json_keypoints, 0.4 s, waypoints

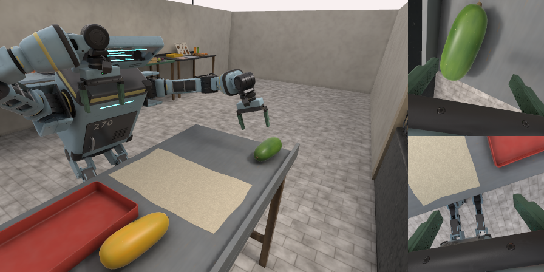R 398 -167 304, 0 0 -100, 0 -100 0, 110. L 674 389 146, 32 11 -94, -93 -16 -33, 110. Base. Camera 1122 -524 541, -58 70 -42, 76 65 3
{"right": {"points": [398.4, -166.9, 423.9, 398.4, -101.9, 303.9, 398.4, -231.9, 303.9]}, "left": {"points": [636.2, 376.3, 258.6, 613.7, 378.6, 124.0, 734.7, 399.3, 167.0]}, "base": [0.0, 0.0, 0.000]}

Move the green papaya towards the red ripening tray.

{"right": {"points": [398.5, -167.2, 423.8, 398.5, -102.1, 303.8, 398.5, -232.1, 303.8]}, "left": {"points": [670.0, 389.3, 253.7, 653.1, 401.5, 118.8, 774.2, 399.1, 166.1]}, "base": [0.1, 0.2, 0.000]}
